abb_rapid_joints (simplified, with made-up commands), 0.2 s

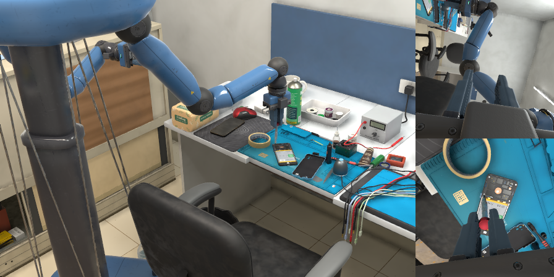R joints 53 28 79 0 -107 87, 392 -631 881, 0 0 -100, 64 -76 0, 16. L joints -14 22 87 92 -96 19, 473 -113 1097, -35 -94 -1, -1 0 100, 35. Torso joints 686. Base. Camera -1325 -737 1774, 85 19 -49, 19 -98 -4
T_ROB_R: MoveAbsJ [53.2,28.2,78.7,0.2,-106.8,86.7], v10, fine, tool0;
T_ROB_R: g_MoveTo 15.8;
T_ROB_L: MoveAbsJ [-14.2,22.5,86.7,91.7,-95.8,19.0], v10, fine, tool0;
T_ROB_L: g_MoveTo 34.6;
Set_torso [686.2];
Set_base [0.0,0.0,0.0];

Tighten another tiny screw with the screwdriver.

T_ROB_R: MoveAbsJ [53.1,28.5,78.2,0.2,-106.7,60.8], v10, fine, tool0;
T_ROB_R: g_MoveTo 0.5;
Set_base [-0.1,0.0,0.0];
